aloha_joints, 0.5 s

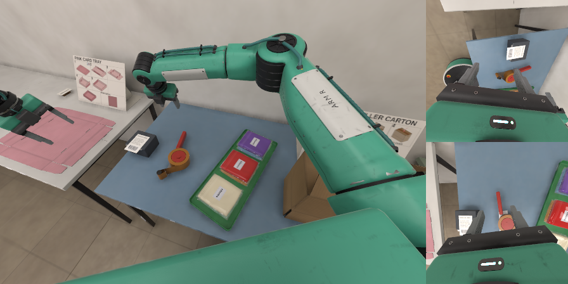R joints 102 1 -106 69 82 -79 90, 723 56 297, 38 -15 -91, -36 -93 0, 60. L joints 121 66 -124 93 -68 68 66, 618 434 315, 18 -25 -95, 69 -65 30, 81. Torso joints 671. Base. Head -11 49. Camera 133 -13 699, 64 -13 -75, -20 -98 0
[2.109, 1.153, -2.169, 1.626, -1.193, 1.195, 1.159, 0.74, 1.777, 0.016, -1.848, 1.198, 1.430, -1.382, 1.574, 0.54, 0.671, 0.000, 0.000, 0.000, -0.200, 0.849]

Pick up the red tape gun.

[2.110, 1.153, -2.169, 1.627, -1.193, 1.195, 1.160, 0.74, 1.611, -0.019, -1.938, 1.150, 1.303, -1.249, 1.636, 0.54, 0.671, 0.000, 0.000, 0.000, -0.200, 0.849]
